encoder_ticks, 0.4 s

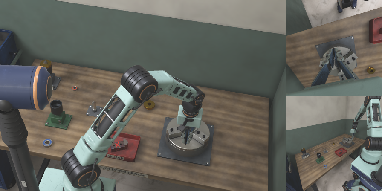R joints 48 34 6 102 -4 43 -39, 405 -340 149, 3 -1 -100, 2 100 -1, 5. Torso joints 397. Base. Camera -752 -324 1592, 68 11 -72, 18 -98 3
2589,2431,2119,3206,2005,2537,1609,5,397,0,0,2048

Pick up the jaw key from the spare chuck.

2570,2410,2152,3203,2053,2496,1638,0,397,0,0,2048
